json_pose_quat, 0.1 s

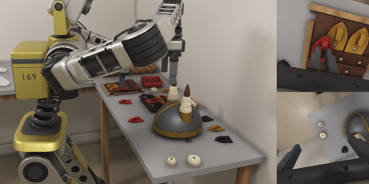R 379 -140 334, 0 0 -100, 0 100 0, 110. L 287 555 38, -2 -1 -100, -19 98 0, 11. Base. Camera 146 -1084 651, 13 92 -37, 99 -13 2
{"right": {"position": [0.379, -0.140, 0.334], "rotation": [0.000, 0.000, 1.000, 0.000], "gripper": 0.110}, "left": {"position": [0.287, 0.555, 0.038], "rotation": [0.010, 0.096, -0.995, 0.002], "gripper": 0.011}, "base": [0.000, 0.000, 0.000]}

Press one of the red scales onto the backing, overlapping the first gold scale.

{"left": {"position": [0.287, 0.555, 0.031], "gripper": 0.000}}
